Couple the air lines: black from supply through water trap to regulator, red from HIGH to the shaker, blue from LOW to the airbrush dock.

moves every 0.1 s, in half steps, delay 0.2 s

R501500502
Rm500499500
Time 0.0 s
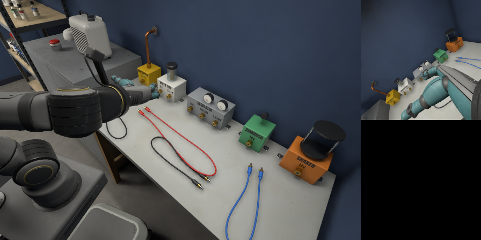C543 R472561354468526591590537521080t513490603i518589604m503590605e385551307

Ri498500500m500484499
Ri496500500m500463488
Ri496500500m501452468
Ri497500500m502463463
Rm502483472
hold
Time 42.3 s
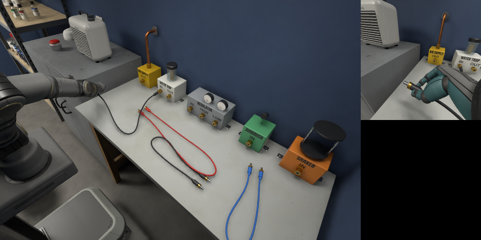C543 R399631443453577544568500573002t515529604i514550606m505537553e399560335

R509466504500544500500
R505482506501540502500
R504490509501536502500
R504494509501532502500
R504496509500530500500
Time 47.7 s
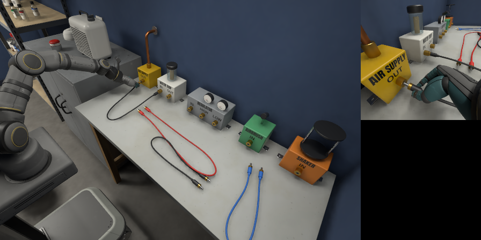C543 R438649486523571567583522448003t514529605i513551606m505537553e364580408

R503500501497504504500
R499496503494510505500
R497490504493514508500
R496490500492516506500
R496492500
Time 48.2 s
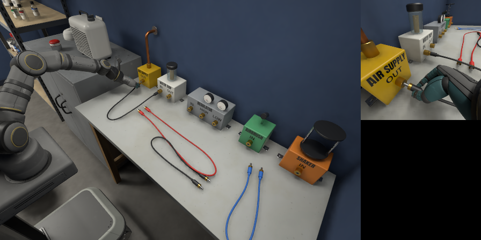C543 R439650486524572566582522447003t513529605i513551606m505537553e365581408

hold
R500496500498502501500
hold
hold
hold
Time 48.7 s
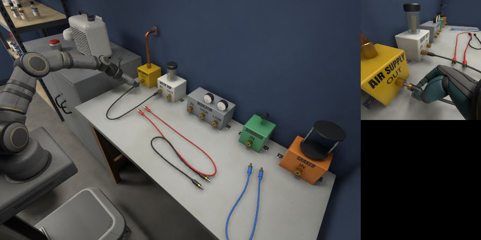C543 R438649487526575561577522440003t514529605i513551606m505537553e367583409

R497500495499496485500
R494502492498494470500
R488504490496490457500
R488502490495490455500
R490498494497492468500
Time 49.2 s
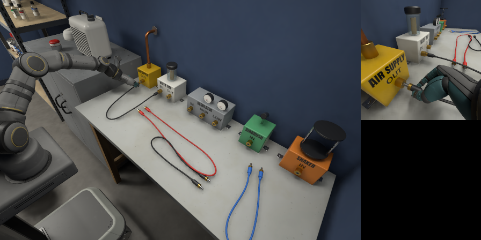C543 R438649486530573561579517441003t514529605i513551606m505537553e364583409

R496498496499496480500
Rt501512496
R502500499
hold
hold
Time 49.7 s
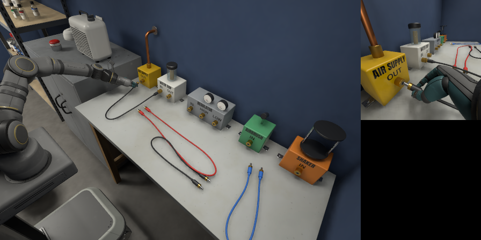C543 R437649485542567562583499445003t514529605i513551606m505537553e353587411

R505498502493498504500
R508498507487496506500
R511496508487496506500
R509498509
R507500505
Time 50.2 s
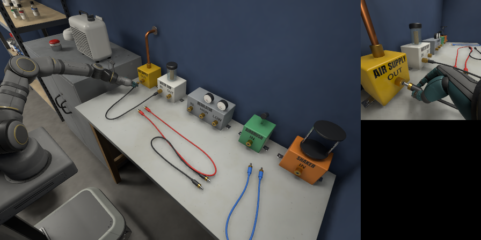C543 R437649485541569560584498445003t514529605i513551606m505537553e355587411

R507502501
R506504499
R506504499
R506506499
hold
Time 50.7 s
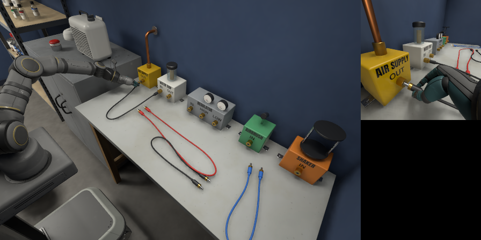C543 R438649486539572558584497446002t513529605i513551606m505537553e358588411

R503500501497506504500
R500494504495510507500
R498490505492514511500
R499488507490516512500t502514495i502486495
R499488507490516512500t503516494i503484494
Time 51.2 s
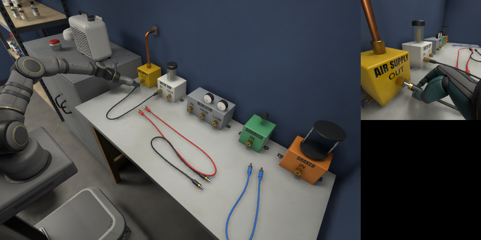C543 R439650487539573556583498445002t513529605i513551606m505537553e359588411

R500490509492514511500t503518493i503482493
R501492506495510507500t504519492i504479492
Rt505521491i504477490
Rt505522491i504476490
Rt505521491
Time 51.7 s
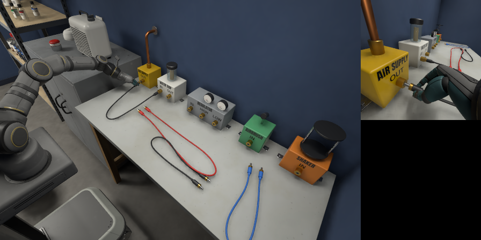C543 R438648487539579548577500436001t512530604i513552606m505537553e365591412

hold
R504496504
hold
R504498503
R499500498
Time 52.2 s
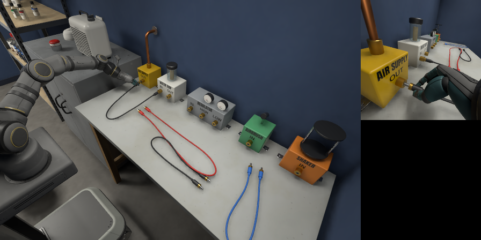C543 R438648487539579547576500436001t512531604i515552606m505537553e365591413

R497500495
R493500490t506520491i502475489
R492498488t506518493i501478491
Rt505511496i500485494
R499498494t504510497i500487496
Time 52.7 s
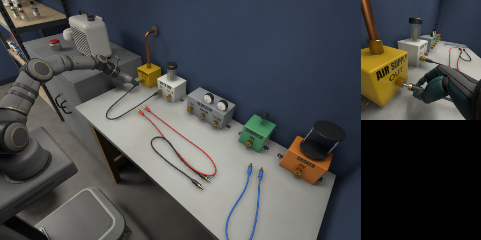C543 R437648487539579547577500436001t513531604i515552606m505537553e364590412

Rt503510497
Ri501488496
hold
hold
hold
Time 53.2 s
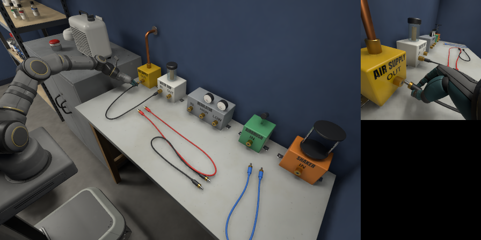C543 R436648486539579547577500436002t516529605i513551606m505537553e363589412

R501500497499488498500
R503500496500478496500
R502500495501468493500
R502500495500466491500t500512496
R502502495499474494500
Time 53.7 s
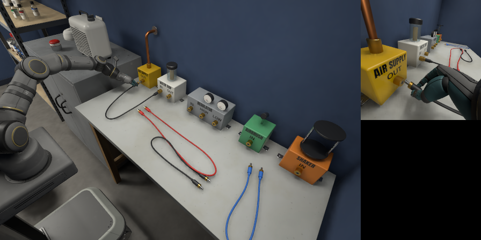C543 R436648486537579549580499440002t516529605i513551606m505537553e362588411

Rt500513496i502488496
Rt500511496
hold
R502498499
hold
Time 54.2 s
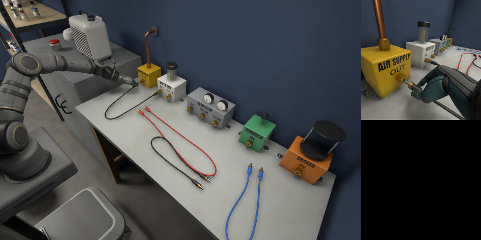C543 R436649485532578554588496453002t515529605i513551606m505537553e359584409

R503498501
R506498504503500501500
R508498507
R510498506
R507500505
R508502503
